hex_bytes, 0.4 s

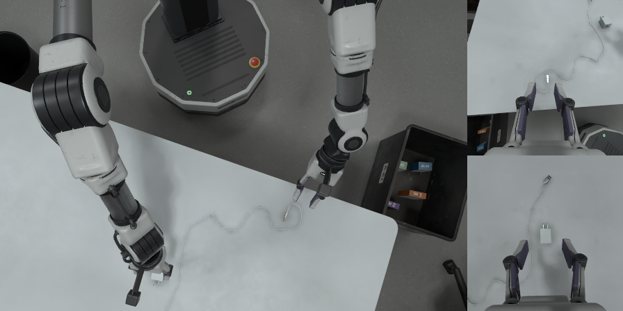R -186 986 -164, -7 90 -43, -98 1 18, 62. L 194 980 16, -29 72 -63, -91 0 42, 34. Camera 1108, 1 99 12, 100 -1 0

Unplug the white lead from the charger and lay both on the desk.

82C7FB71B8008008005B180C7FB7CE800800800A55
